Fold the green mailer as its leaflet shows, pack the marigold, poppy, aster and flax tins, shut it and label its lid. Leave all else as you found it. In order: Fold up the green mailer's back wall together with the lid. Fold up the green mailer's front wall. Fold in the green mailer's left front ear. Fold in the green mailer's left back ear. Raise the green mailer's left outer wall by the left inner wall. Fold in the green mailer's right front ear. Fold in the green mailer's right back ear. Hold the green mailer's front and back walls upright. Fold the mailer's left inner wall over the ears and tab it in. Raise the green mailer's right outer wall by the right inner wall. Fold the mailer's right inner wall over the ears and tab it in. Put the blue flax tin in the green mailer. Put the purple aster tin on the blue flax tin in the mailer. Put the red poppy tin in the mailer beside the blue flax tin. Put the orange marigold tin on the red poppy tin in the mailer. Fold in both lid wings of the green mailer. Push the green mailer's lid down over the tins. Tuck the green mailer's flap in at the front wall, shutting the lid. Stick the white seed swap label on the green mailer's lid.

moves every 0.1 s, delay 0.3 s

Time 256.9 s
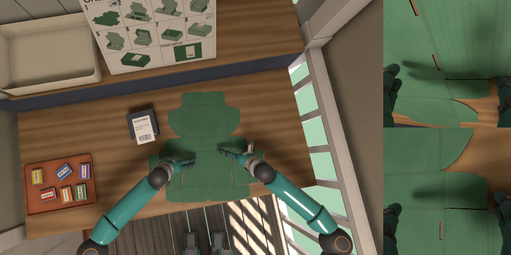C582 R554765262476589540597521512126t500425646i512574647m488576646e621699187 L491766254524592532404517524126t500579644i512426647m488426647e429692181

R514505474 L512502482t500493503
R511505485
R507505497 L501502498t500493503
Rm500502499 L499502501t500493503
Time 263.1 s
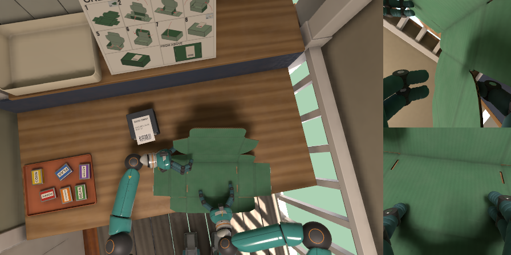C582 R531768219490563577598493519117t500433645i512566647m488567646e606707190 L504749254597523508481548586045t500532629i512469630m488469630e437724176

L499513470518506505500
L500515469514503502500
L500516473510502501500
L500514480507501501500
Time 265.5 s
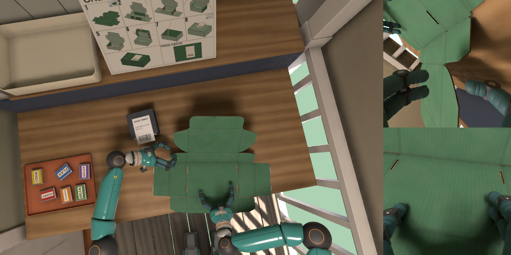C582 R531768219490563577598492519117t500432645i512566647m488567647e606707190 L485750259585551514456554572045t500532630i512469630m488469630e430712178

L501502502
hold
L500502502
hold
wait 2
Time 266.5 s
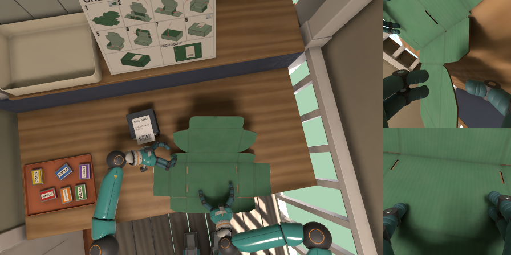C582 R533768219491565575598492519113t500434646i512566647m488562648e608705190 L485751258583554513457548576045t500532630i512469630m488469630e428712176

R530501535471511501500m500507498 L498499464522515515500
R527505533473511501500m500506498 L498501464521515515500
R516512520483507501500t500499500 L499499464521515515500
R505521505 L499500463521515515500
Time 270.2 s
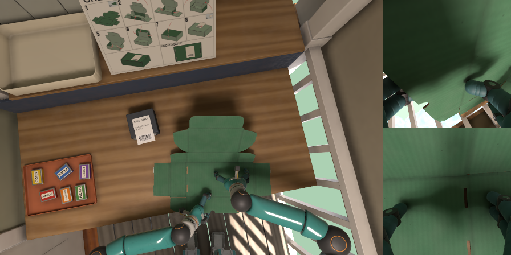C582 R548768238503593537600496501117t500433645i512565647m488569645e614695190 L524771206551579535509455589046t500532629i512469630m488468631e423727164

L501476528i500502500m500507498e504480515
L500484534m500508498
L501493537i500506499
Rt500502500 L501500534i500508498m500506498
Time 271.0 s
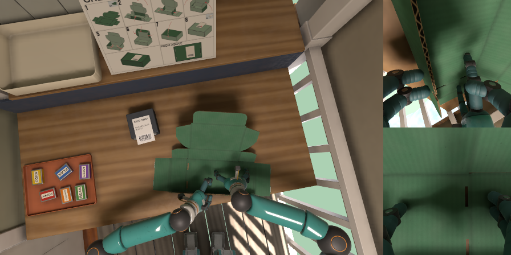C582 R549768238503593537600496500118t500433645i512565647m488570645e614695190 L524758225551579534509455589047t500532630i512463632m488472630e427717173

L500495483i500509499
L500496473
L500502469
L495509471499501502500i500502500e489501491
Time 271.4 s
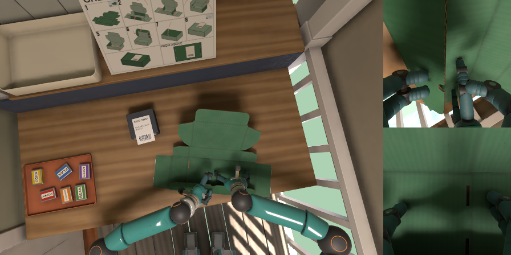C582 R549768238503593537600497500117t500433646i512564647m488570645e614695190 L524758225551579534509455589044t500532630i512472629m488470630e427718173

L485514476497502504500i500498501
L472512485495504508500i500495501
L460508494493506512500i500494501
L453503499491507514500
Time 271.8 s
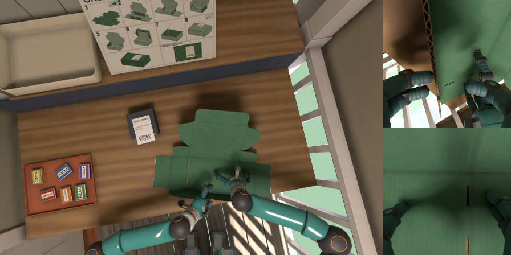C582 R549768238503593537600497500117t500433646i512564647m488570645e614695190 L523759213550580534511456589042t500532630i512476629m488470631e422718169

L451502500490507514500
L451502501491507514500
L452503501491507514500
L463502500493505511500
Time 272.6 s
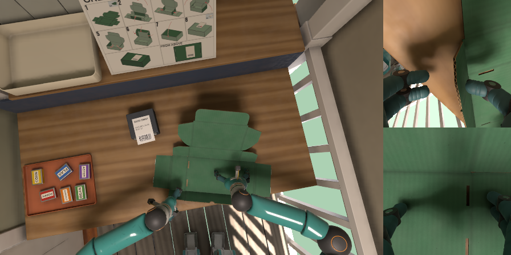C582 R549768238503593537600497500117t500433646i512564647m488571645e614695190 L486763208523597507537484592045t500532630i512470630m488470631e410702163

L499502512500502500500t500504504i500492508m500492508
L499503524500504500500t500508512i500490515m500490515
L499504528500505500500t500511515
L499503528500506500500i500497507
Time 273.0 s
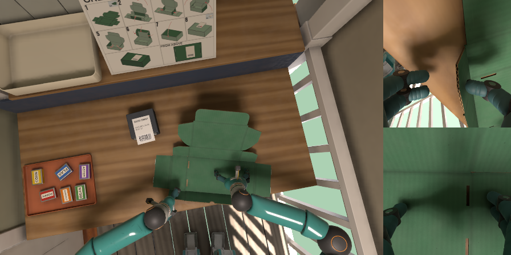C582 R549768238503593537600497501117t500433646i512564647m488570645e614695190 L486764210522597507539485591048t500533631i512468632m488468633e411703165

L500495530i500496503m500497503
L503488532t500503502
L509486532t500500499
L517489530t500500499m500499500
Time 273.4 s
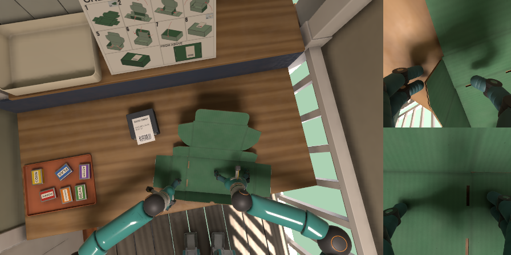C582 R549768238503593537600497500117t500433646i512564647m488571645e614695190 L486764223523597505545485588068t500544646i512458645m488459646e417704170

L525494526t500500499m500501500
L530499520
L533503511
L534507502m500503500
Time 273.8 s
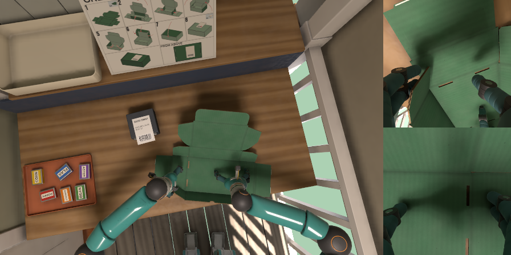C582 R549768238503593537600497500117t500433646i512564647m488570645e614695190 L492759235523597505545485588073t500544645i512456646m488454646e427703178

L533511493e518504508
L529513487m500503500
L520512483
L513509482
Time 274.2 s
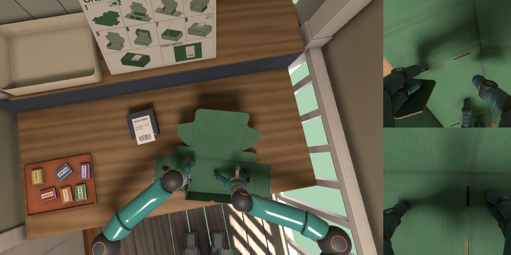C582 R549768238503593537600497501117t500433646i512564647m488570645e614695190 L507761237523597505545485588072t500545645i512456646m488456646e438705184

L506505489
L499501499
L486493515m500499500
L472487528
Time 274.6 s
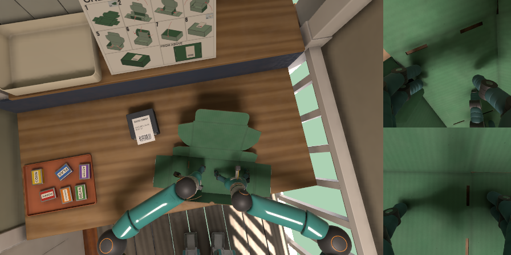C582 R549768238503593537600497501117t500433646i512564647m488570645e614695190 L513765230523597505545485588071t500545645i512456646m488458646e439707184

L460487524m500498500
L452490512499500501500
L448494508498502503500
L448498509498504505500
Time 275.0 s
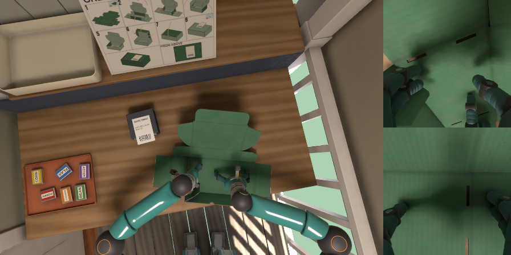C582 R549768238503593537600497501117t500433646i512564647m488571645e614695190 L505761237523597505545484588071t500545645i512456646m488458646e435704183

L451502515497505507500
L456504522497505507500
L473509531498503505500
L489515538499501503500
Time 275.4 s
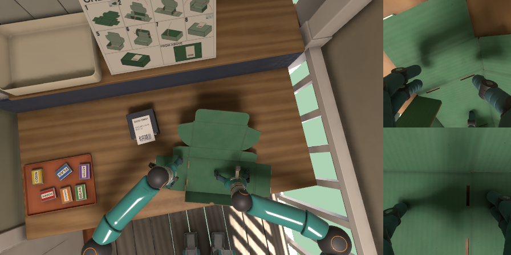C582 R549768238503593537600497501117t500433646i512564647m488570645e614695190 L482759241518598502549489586072t500545645i512456646m488457646e428700179

L509515536
L527512529
L528506510
L516497486
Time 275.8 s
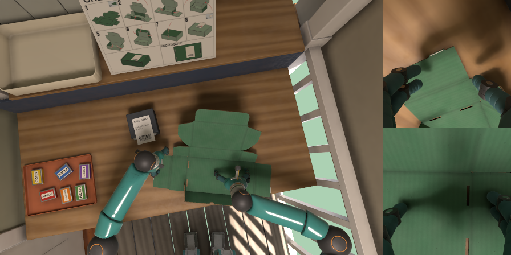C582 R549768238503593537600497501117t500433646i512564647m488571645e614695190 L472763254513599498553495585072t500545645i512456646m488456646e442701187

L506491472501503500500
L507488468501507500500
Ri500501500 L515490471501510500500
L523493475501512499500
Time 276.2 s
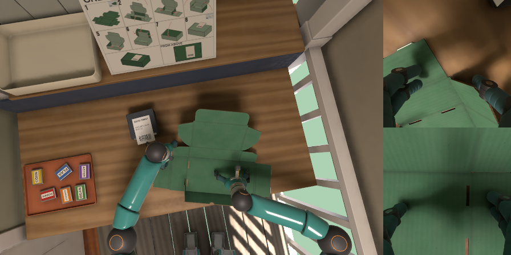C582 R549768238503593537600497501117t500433646i512564647m488571645e614695190 L481763253512599499554494584072t500545645i512456646m488456646e442701186

L528498482500513499500
L532503491501514500500
Rt500503500i500499500m500493502 L534509500501512500500
L532514506500506500500
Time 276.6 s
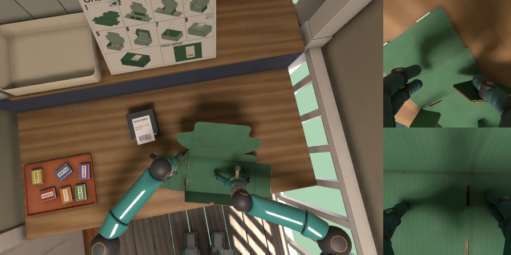C582 R548768238503593537600497501118t500433646i512565647m488571645e614695190 L489760242512599499567492573072t500545645i512456646m488456646e436700184

Rt500503501 L525514511500502500500
Rt500502501 L519510515t500501501
Rm500494502 L511506513
Ri500501500
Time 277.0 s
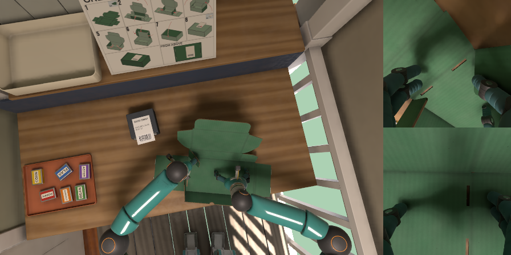C582 R548768238503593537600497501117t500433645i512564647m488571645e614695190 L503765244512599499575492565071t500544645i512456646m488456646e447703188

Rt500501501 L491496495
L476488484500499500500t500502500
Rm500495502 L462485484499496500500
Rt500502500 L454488493499493500500
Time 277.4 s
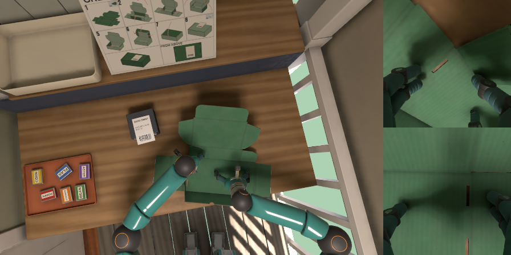C582 R549768238503593537600497501118t500433645i512565647m488570645e614695190 L504765245512599499575491565072t500545646i512456646m488456646e449703189

Ri500499500m500494502 L456494500500500499500t500500499
Rt500503500 L462499502501513497500
Rt500503501 L470502501503523497500
Rt500502501 L477502499504528497500
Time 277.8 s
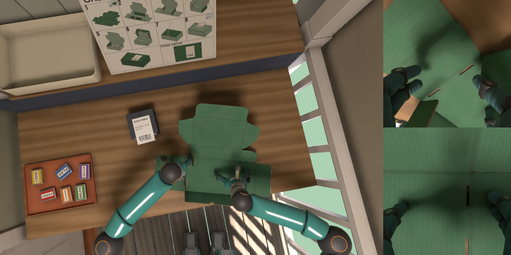C582 R548768238503593537600497501118t500433645i512565647m488571645e614695190 L488760241512599500572491569073t500546646i512456646m488456646e433700182

L481502498505530496500
Rt500501501i500501500m500494502 L482503498505529496500
L482503498504529496500
L482502498504530496500
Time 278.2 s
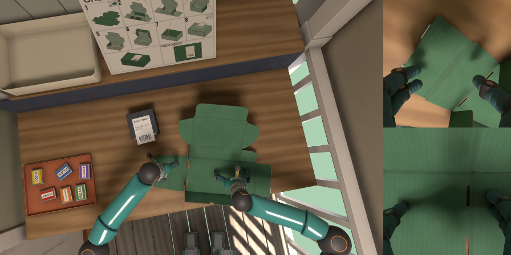C582 R548768238503593537600497501117t500433645i512564647m488571645e614695190 L476760241517598500590484540072t500545645i512456646m488456646e425700177

Rt500501500 L486502499504522497500
Rt500502500 L493502500502510499500
Ri500499500
hold
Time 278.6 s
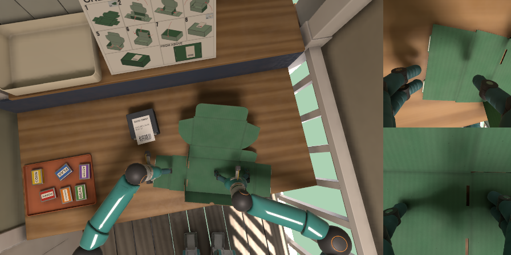C582 R549768238503593537600497501118t500433646i512565647m488570645e614695190 L468761239524597499597476495072t500545645i512456646m488456646e420701174

Lt500499500i500501499m500501499
Ri500501500 L501505501t500493493i500510488m500509488
Rt500501501 L501511501t500489488i500512485m500512485
L501515501t500489486i500510487m500509487
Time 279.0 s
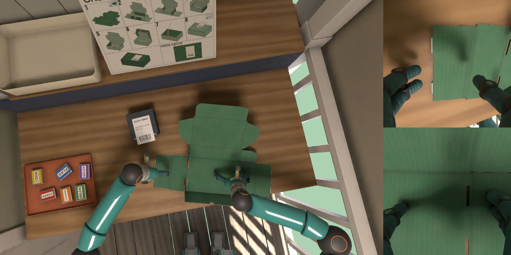C582 R549768238503593537600497501118t500433645i512564647m488571645e614695190 L468761239524597498597476492072t500545645i512456646m488457646e420701174

Rm500495502 L500516501t500493495i500499502m500498502
L500516501t500494500i500502503m500502503
Rt500502500i500499500m500494502 L500516501t500504501i500501497m500502497
L504511501t500502496m500502494
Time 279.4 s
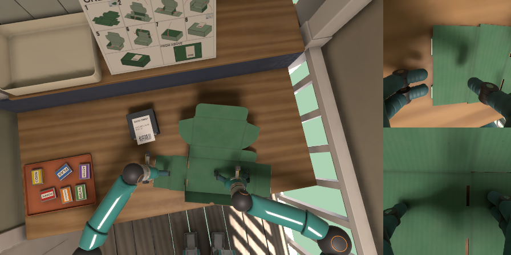C582 R549768238503593537600497501118t500433645i512565647m488570645e614695190 L468765240524597498597476492047t500533633i512469632m488469632e421703174

Rt500503501 L508505500t500500496i500499498m500499498
L510501500t500494497i500504498m500504498
Rt500502501 L511501500t500499499i500500499m500500499
L510498500t500500501i500504498m500504498
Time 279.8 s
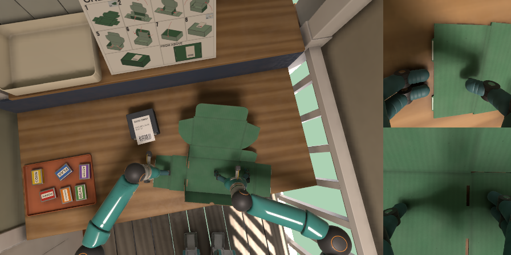C582 R549768238503593537600497501118t500433645i512564647m488571645e614695190 L469771240524597498597476493046t500533630i512469631m488469631e423705174

Rt500501500m500494502 L509492500t500502500i500501499m500502499
Ri500501499 L510485500i500504500
L512478500m500505499
Ri500501500 L517474500i500506499m500507499
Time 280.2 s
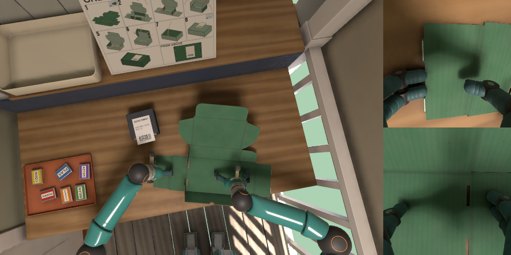C582 R548768238502593537600497501117t500433645i512564647m488571644e615695190 L471770239523597499597477493048t500531630i512466631m488466631e423705175

Rm500494502 L522473499i500508498
L520480499i500509498m500509498
Li500509498m500509498
L497507501m500508499
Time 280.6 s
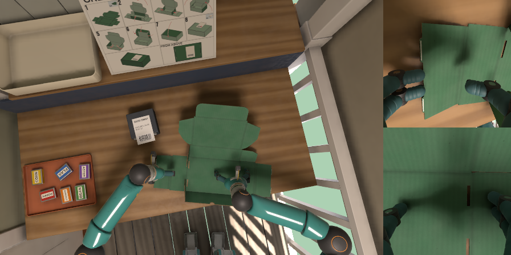C582 R549768238503593537600497501118t500433645i512565647m488571644e615695190 L475760239523597499597477493050t500531629i512465631m488464631e424700176

L482518503i500504500
L477524503m500504501
L482524502i500501501m500502501
L489522502i500498501
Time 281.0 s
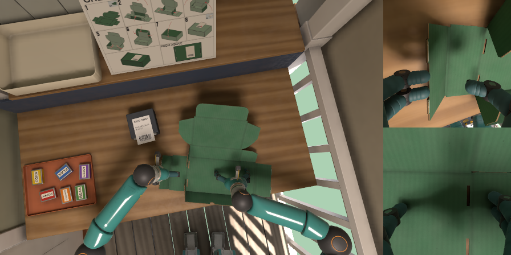C582 R549768238503593537600497501118t500433645i512565647m488571644e614695190 L474759239523597499597477493042t500532629i512473629m488472629e423701176

L494520501i500496501m500497500
L503514500m500496500
L511506500
L517502500
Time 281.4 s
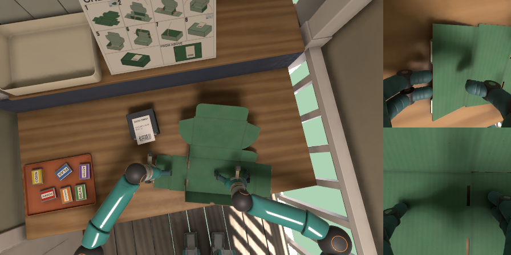C582 R549768238503593537600497501118t500433645i512565647m488571644e614695190 L469769240524597498597476492042t500531629i512472630m488474630e422705174

L518500500i500499500m500499500
L517489499501500499500
L515471499504500499500
L518461499506500500500
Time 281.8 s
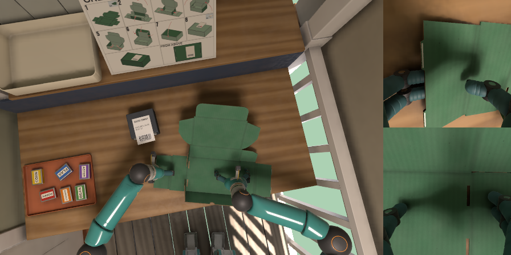C582 R549768238503593537600497501118t500433645i512565647m488571644e614695190 L474770239524597498597476492044t500531629i512470631m488470630e425706176

L525462498506500500500
L532467498506500499500
L537472498507500499500
L541480497507500499500m500500501
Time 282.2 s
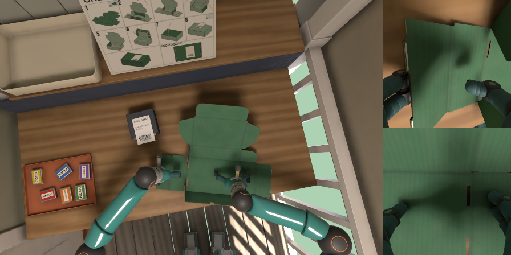C582 R549768238503593537600497501118t500433645i512565647m488571644e615695190 L482758239524597505597477491045t500532629i512469631m488470630e424700176

L544487496507500499500i500501500
L546495496507500499500
L546502497507500499500m500501500
L534504498505500499500
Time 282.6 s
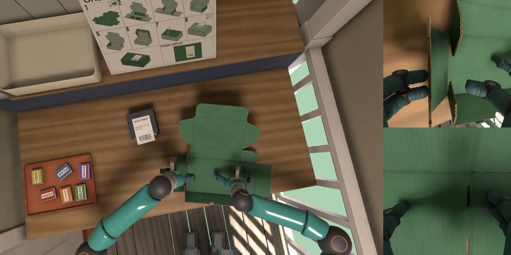C582 R549768238503593537600497501118t500433645i512565647m488571644e614695190 L501746237525595516597477488046t500532629i512469631m488468631e429697180

L516503500
L497493501m500502500
L482481503499500500500
L476472503498500500500m500502499
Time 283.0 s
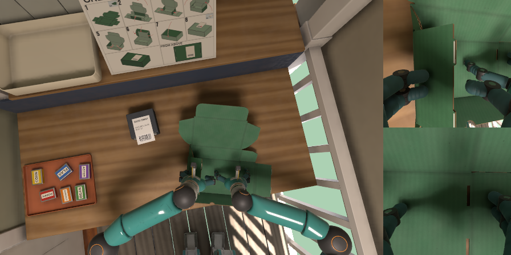C582 R549768238503593537600497501118t500433645i512565647m488571644e614695190 L515746236526594523596477487046t500532629i512470631m488468631e436699184

L475470503m500502499
L482478503
L492491501m500501500
L499499501m500499500
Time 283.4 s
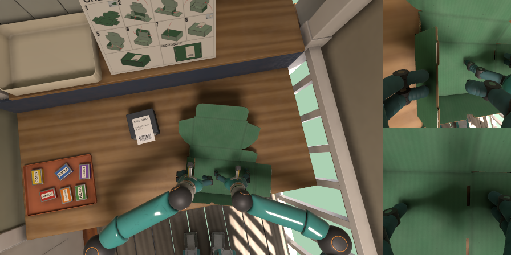C582 R549768238503593537600497501118t500433645i512565647m488571644e614695190 L506735237526594522596477487045t500532629i512470631m488470631e431693182

hold
hold
R502501496t500508502i500494501m500489504 Lt500504505i500492509m500491509
R504486496t500517503i500487502m500482505 Lt500510513i500485516m500485516
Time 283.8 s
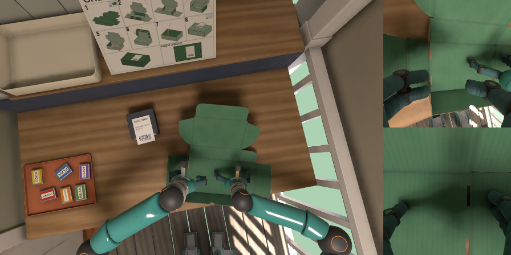C582 R549768238503593537600497501118t500433645i512565647m488571644e614695190 L504733237526594522596477487045t500532629i512470631m488470630e429692181

R506471495498504502500t500527502i500480502m500476504 L509508499503499505500t500515515i500488513m500488513
R509466490497511505500t500523501i500482502m500481502e514479496 L522519495507497513500t500512510i500494506
R514474484494519508500t500516499i500487500m500486500 L529530494508496517500i500496502m500496502
R517484480492525510500t500485498i500504498m500504498 L527535497508496516500
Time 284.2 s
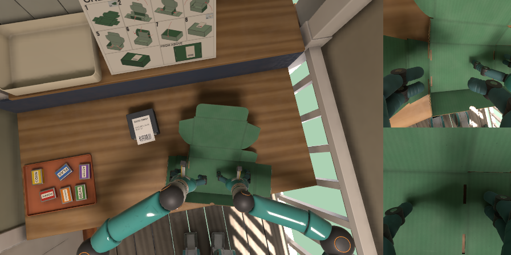C582 R551760236502594534600499496080t500454648i512550649m488551649e617691189 L507736237520595525598483488072t500544643i512455645m488455645e431692182

R517490478491528512500t500489498i500503498m500503498 L519538499506497511500
R517494477491529512500t500496498i500500498m500500498 L510541501503498505500t500501500
R511496484494520508500t500503499i500498499m500498499 L504530501
R504499493t500501499i500501499m500501499
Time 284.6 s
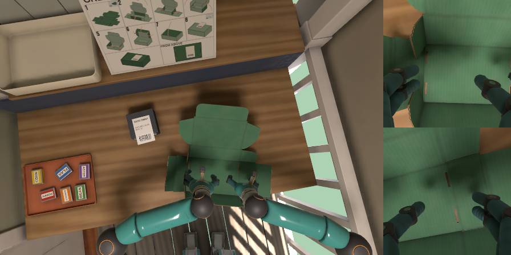C582 R558753227498597523590512458080t500450646i512547648m488548648e626687185 L516751236499594534600504492079t500548645i512452647m488452646e446696189

Rt500510499i500493499m500493499 L500501501500500500500
R500502500499500500500t500502500i500499500m500498500
Rt500506500i500494500m500494500 L500501500
Rt500497500i500502500m500501500
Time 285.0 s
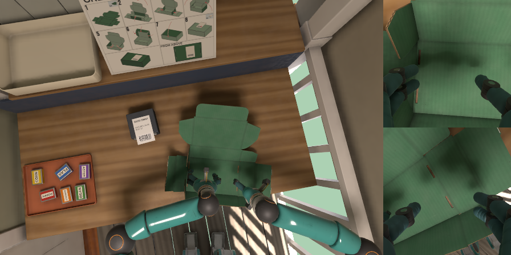C582 R560752224496598520584514447073t500455645i512544646m488545646e631687183 L517756236499594535600504493080t500549646i512452647m488452646e448700189

R501499498499502501500 L500503500
R508497490496513505500 L501517501
R516495481493524510500 L503533501
R519494477492529513500m500501500 L502535500
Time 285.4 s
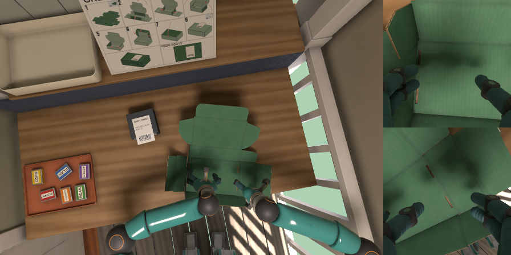C582 R560752223495598518581515444070t500456645i512543646m488543646e631687183 L517757237499594535600504493080t500549646i512452647m488452646e448700189

R519495477491529513500 L501526500
R515503480491526511500 L500514500
R511515485492522509500
R504527494495514506500 Lm500501501
